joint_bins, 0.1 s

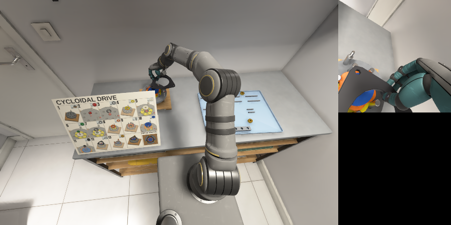R joints 8 43 27 72 12 43 -53, 601 169 157, 0 0 -100, 58 81 0, 11, tips 13 28 104, 20 52 105, 5 51 105. Torso joints 531. Base. Head -6 57. Camera 11 152 690, 55 -6 -83, -10 -99 0

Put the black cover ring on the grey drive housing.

122 130 126 125 126 126 133 0 128 128 128 128 128 128 128 128 128 128 128 128 128 128 128
